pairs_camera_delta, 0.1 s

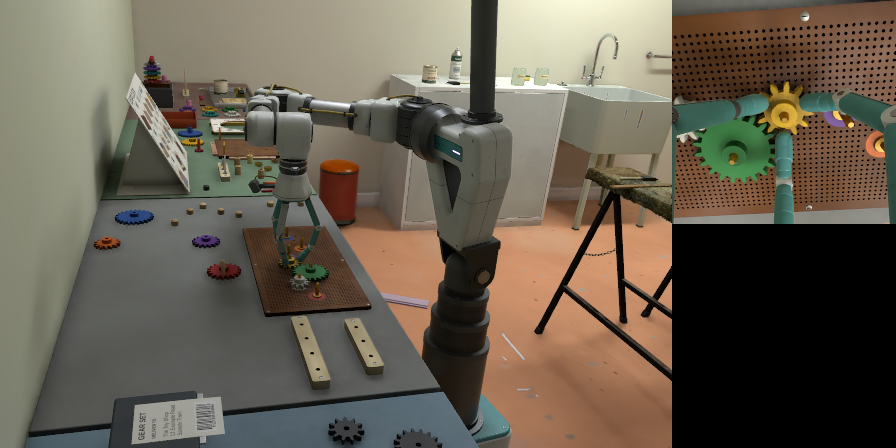R -104 75 1386, -6 93 37, 34 -33 88, 33, tips 0 -23 199, 20 11 200, -20 11 199. Base. Camera 625, 6 -93 -37

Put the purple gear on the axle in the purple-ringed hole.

position x=+0 y=-3 z=-1 grip=+1 thumb thumb_x=+0 thumb_y=+0 thumb_z=+0 index index_x=+0 index_y=+0 index_z=+0 middle middle_x=+0 middle_y=+0 middle_z=+0 | base forward=+0 left=+0 turn_left=+0.0
